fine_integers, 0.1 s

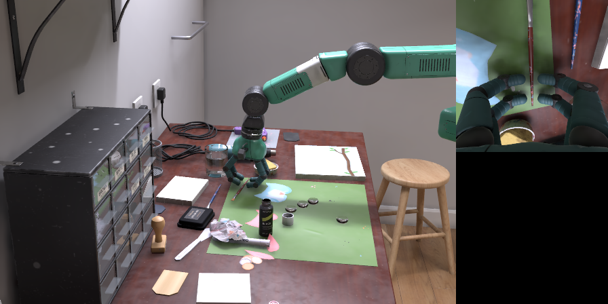R 540 510 3, 9 6 -99, 80 59 11, 17, tips 18 -17 131, 18 16 131, -18 17 131, -18 -16 131. Camera -722 1513 695, 75 -56 -35, -60 -80 0
53954,51000,289,13980,27487,1510,1685,1842,-1652,13076,1842,1633,13086,-1842,1650,13073,-1842,-1627,13067

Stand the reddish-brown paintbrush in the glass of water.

53956,51000,-311,13981,27483,1519,1723,1842,-1682,13083,1842,1661,13100,-1842,1651,13152,-1842,-1735,13059
